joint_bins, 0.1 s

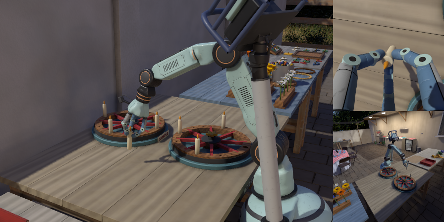R joints -1 11 97 16 45 104, 528 63 147, 28 21 -94, -35 -89 -30, 16, tips 0 -15 146, 13 7 146, -15 9 146. Torso joints 158. Base. Camera -269 1227 753, 44 -83 -34, -88 -48 1

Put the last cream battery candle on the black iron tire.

137 119 140 133 128 117 2 128 128 128 128 128 128 128 128 128 128 128 128 128
